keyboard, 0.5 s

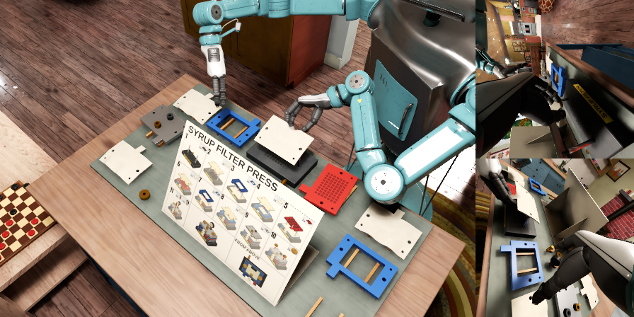R -82 846 923, 0 100 0, 7 0 -100, 96, tips 15 -12 123, 21 106 124, 4 106 125. L 145 902 803, -49 69 -53, 73 0 -68, 18, tips 16 -32 124, 21 -64 125, 5 -64 125. Base. Camera 1012, -3 79 61, 100 3 0

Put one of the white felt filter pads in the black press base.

L> f6 s1 x15
